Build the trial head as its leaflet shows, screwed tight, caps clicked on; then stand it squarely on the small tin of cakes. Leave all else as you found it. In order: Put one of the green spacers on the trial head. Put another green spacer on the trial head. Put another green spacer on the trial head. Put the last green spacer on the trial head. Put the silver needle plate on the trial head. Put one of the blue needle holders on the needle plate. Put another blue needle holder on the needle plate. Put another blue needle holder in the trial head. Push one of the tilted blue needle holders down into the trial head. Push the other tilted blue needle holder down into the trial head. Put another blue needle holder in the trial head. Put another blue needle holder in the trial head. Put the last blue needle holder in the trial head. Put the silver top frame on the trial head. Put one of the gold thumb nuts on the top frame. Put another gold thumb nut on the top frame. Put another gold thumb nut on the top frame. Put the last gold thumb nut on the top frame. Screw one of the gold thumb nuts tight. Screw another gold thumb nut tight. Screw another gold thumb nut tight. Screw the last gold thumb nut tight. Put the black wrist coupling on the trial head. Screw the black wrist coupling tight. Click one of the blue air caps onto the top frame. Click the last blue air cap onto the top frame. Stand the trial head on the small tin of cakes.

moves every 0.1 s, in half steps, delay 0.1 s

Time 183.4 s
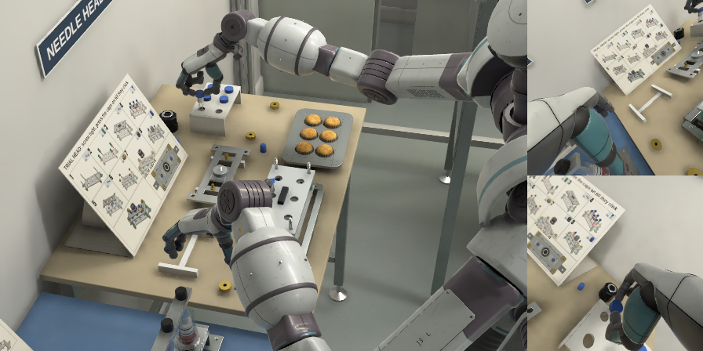C539 R446805718495600500400495497012t524535633i526579635m509556580e573763670 L464794540500600500591500459119t522514652i530370653m506370655e532777429

R518442454
R528462430500498500500m500500499
R535478413500496500500
R539486403498494499500
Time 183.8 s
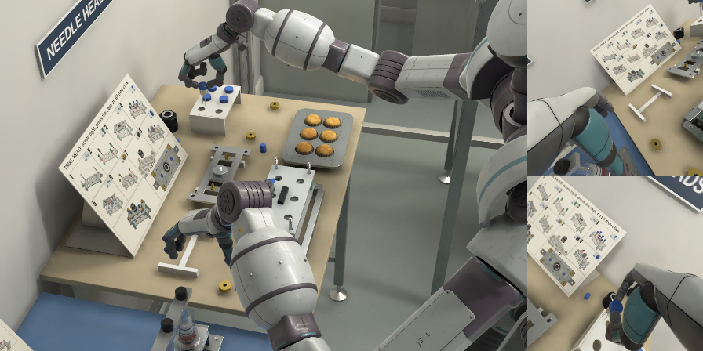C539 R450794706495600501400495497011t524535633i526578635m509556579e581765673 L464794540500600500591500459119t522514652i530370653m506370655e532777429

R538488401
R538488401498496499500
R541490400498496499500
R540488402497494498500
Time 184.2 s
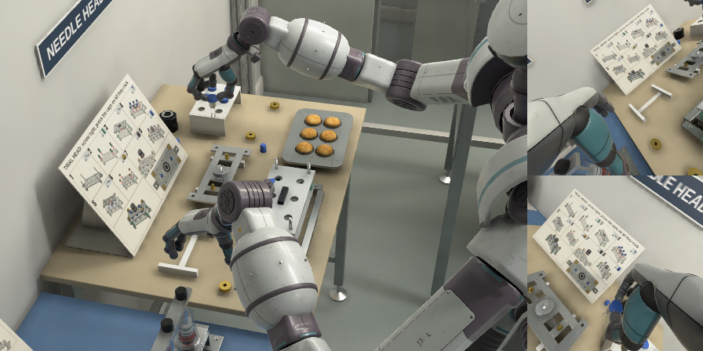C539 R459791685495600501400495493011t524535633i526578635m509556579e592772674 L464794540500600500591500459119t522514652i530370653m506370655e532777429

R538488401
R536490400498496499500
R537494398498496499500
R539498399498494499500
